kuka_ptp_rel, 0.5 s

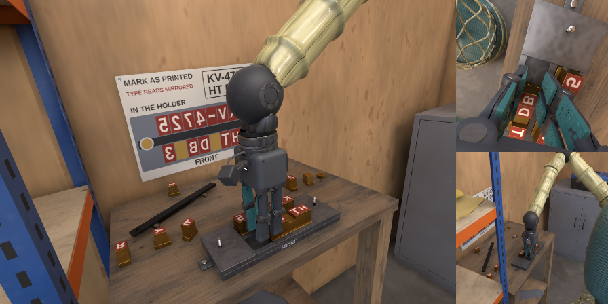R joints 126 15 55 125 -70 -52 0, 514 63 54, 0 0 -100, 100 5 0, 23. Torso joints 597. Base. Camera 210 240 316, 88 -36 -32, -41 -91 -11

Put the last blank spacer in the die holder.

PTP_REL {A1 0.65, A2 0.46, A3 0.69, A4 -0.01, A5 0.96, A6 -0.78, A7 -0.64}
GRIP(33.5)
